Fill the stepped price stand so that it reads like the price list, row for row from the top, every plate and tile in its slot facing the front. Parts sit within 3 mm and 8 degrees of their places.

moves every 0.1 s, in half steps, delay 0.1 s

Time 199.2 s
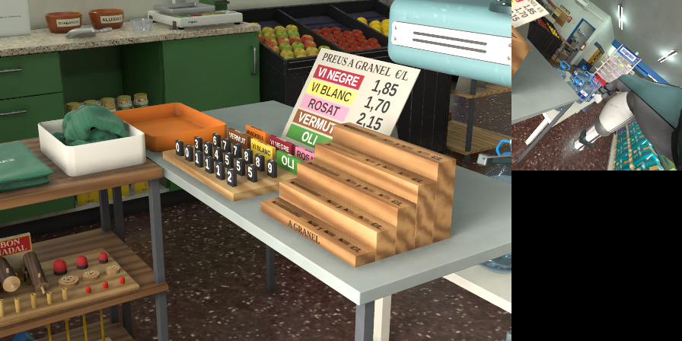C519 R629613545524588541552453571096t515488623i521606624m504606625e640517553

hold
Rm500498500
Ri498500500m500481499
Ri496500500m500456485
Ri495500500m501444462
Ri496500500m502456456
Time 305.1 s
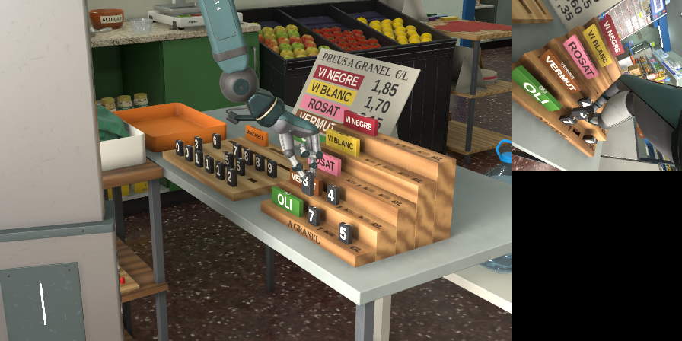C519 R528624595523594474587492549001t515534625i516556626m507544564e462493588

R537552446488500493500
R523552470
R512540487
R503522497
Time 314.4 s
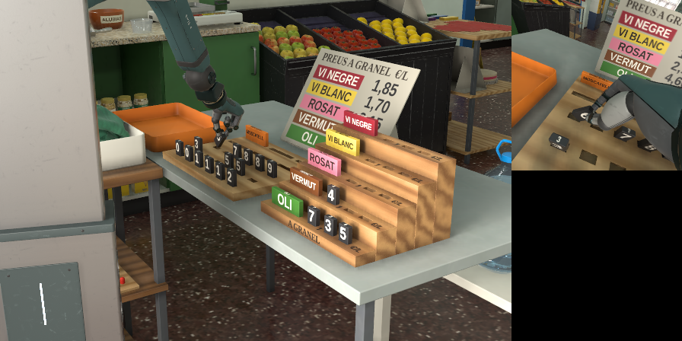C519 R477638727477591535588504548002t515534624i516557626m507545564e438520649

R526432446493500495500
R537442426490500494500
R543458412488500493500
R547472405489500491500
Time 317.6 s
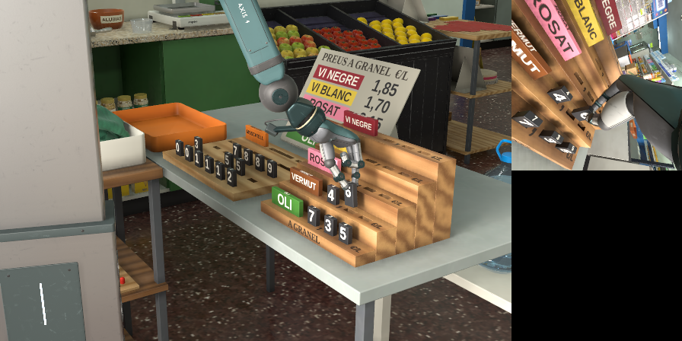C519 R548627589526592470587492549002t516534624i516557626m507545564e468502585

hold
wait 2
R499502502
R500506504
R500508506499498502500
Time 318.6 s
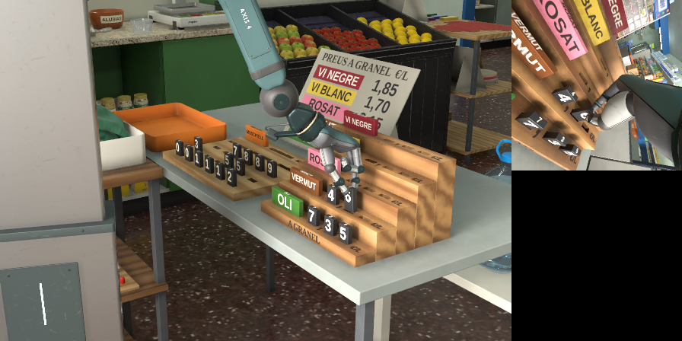C519 R548629590526592470586493550002t515534624i516557626m507545564e470504585

R502508496
R502506496
R502508496
R502510496501500498500
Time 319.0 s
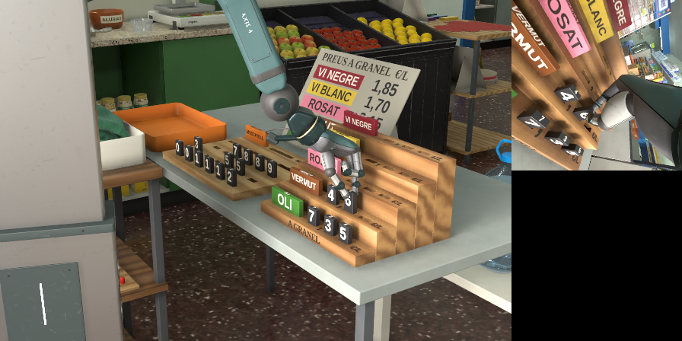C519 R548631590525592469586493550002t515534624i516557626m507545564e471506585

R501508498
hold
R500502500
hold
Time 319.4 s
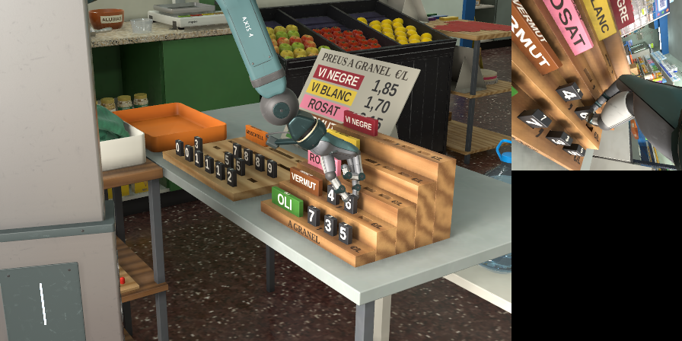C519 R548633589526592469586492550002t515534624i516557626m507545564e471507585

hold
hold
Rt501503500i501496499
R498500499t500499500i500499500
Rt500498500i500502500
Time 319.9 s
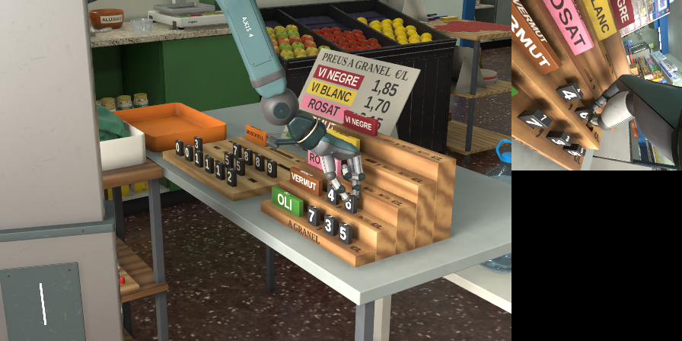C519 R548633589526592469586492550002t515534624i516557626m507545564e471507585

R497498497t500496500i499504500
R496488498t500493500i499510500m500500502
R491474501m500499505
R480460511t500497500i499506500m500499504
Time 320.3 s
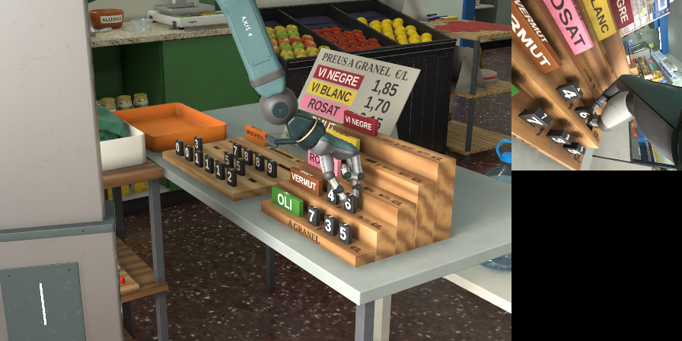C519 R548633589526592469586492550006t515531624i516559626m507545564e471506585

R467450523505500504500m500498505
R450458544508500507500t500501500m500498504
R436472562511500509500m500499504
R429490575514500508500
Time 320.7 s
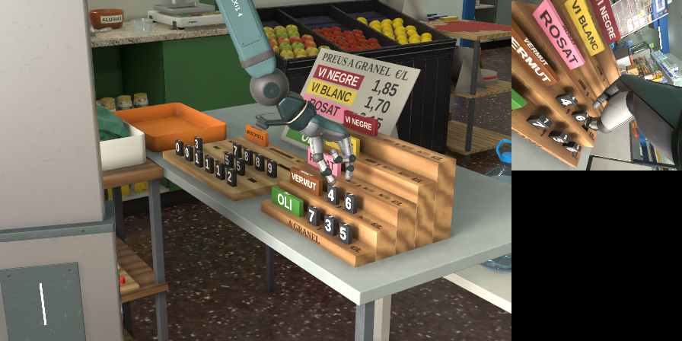C519 R541623594524593472587492550013t515527624i515567626m507542570e465497587

R429502579516500509500m500500502
R431510580517502511500m500501502
R430514582517502511500
R429514583517500511500
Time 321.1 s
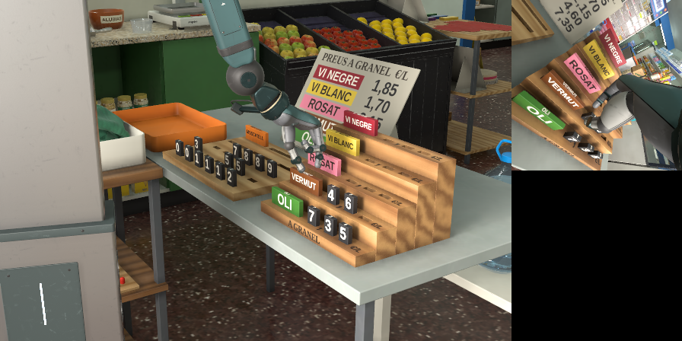C519 R526623610518597483587492549013t515527624i515567626m507542572e460492594

R429514583515500511500m499501501
R429514583517500511500
R429516583517500511500
R427516583517500511500
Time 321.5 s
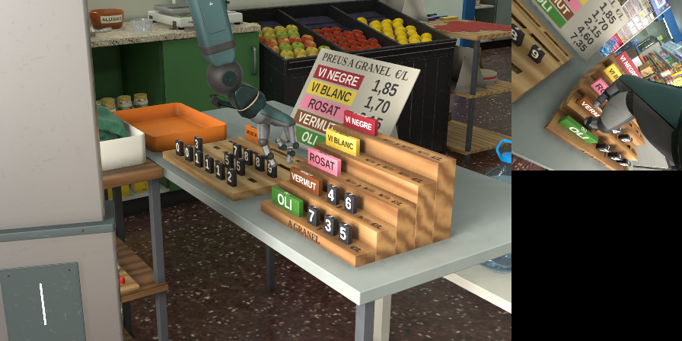C519 R512626627511599494588493547013t515527624i515567626m506543574e457492603

R427516583518500509500
R427518583518500509500
R430520582517500511500
R438524572515500511500
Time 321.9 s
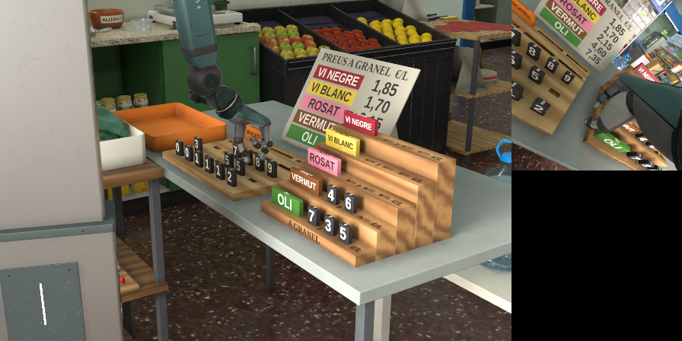C519 R497629644504600506588494546013t515527624i515567626m506543574e454493613

R450526559512500507500
R464526541509500506500
R479524526505500504500
R488516513
